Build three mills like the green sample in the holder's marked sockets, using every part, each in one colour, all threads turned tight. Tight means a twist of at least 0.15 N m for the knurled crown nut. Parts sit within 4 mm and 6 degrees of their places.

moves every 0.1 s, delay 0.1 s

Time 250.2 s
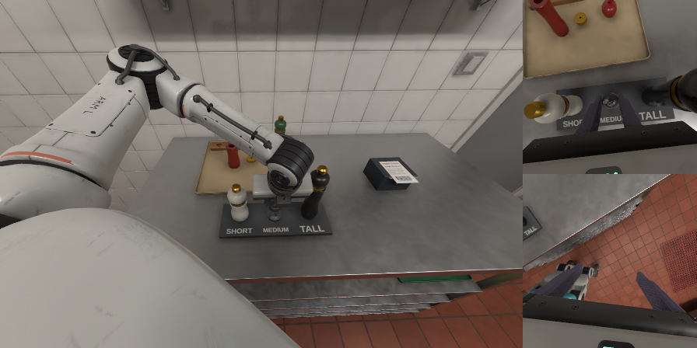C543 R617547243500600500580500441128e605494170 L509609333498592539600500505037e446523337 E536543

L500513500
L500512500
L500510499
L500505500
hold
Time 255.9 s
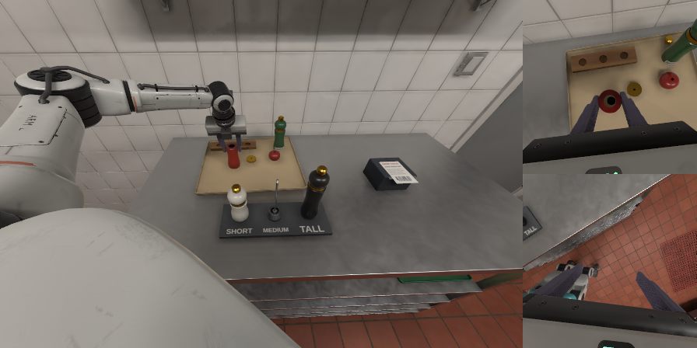C543 R617547243500600500580500441128e605494170 L470605400498592539600500506048e411529330 E536543

L500500500500500500490
L500500500500500500490
L500498500500500500490
L500490500
L501479499
L504468494
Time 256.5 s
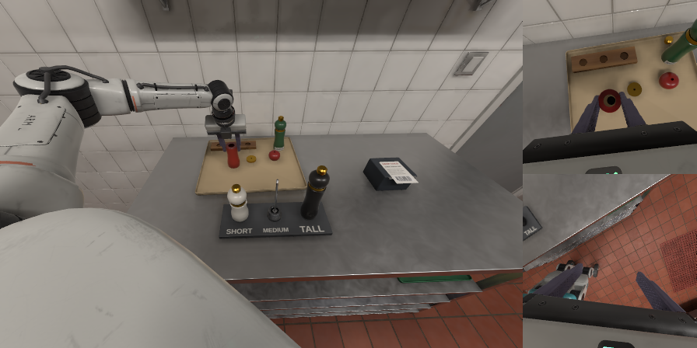C543 R617547243500600500580500441128e605494170 L470604400498592539600500506045e411529330 E536543

L508460487
L515463475
L521470466e503486499
L524475461
L525477460
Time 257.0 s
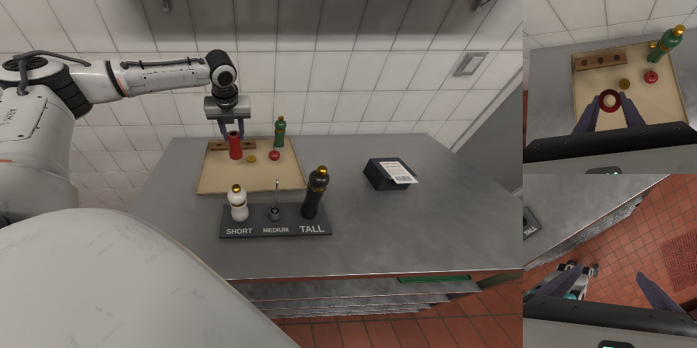C543 R617547243500600500580500441128e605494170 L477584388498592540600500506045e411522329 E536543

L525478460
L525478459
L525477459e515482502
L525478459
L525478460
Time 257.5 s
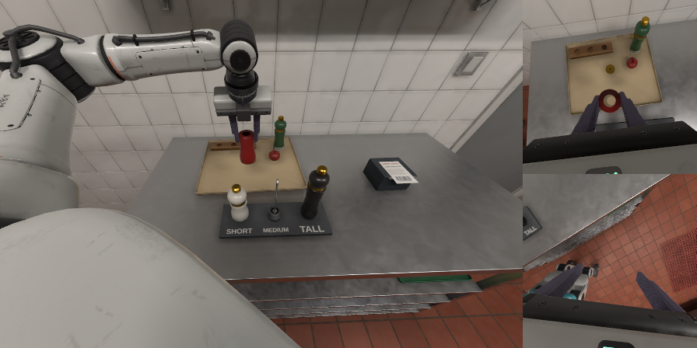C543 R617547243500600500580500441128e605494170 L489572367498592540600500506045e416516330 E536543

L525478460
L525477460
L524477460e527476497
L523480462e527476495
L521483466e526480495
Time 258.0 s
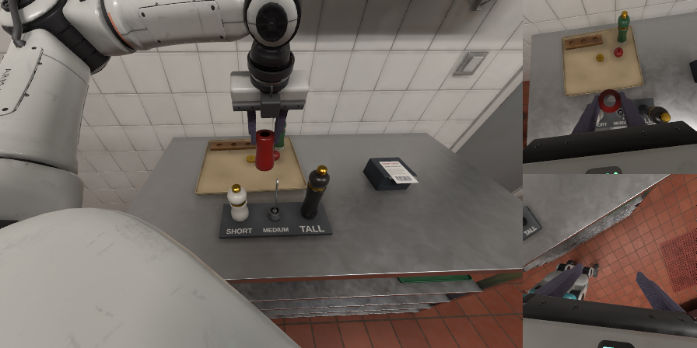C543 R617547243500600500580500441128e605494170 L504559343498592540600500506045e433502329 E536543

L515492475
L509502486
L504504494
hold
hold
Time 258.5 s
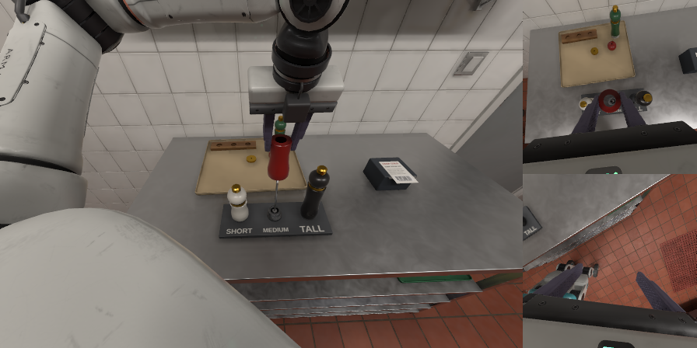C543 R617547243500600500580500441128e605494170 L509557333498592539600500506045e439499328 E536543

hold
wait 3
L499503499
L499508498
L499514498
L499520500
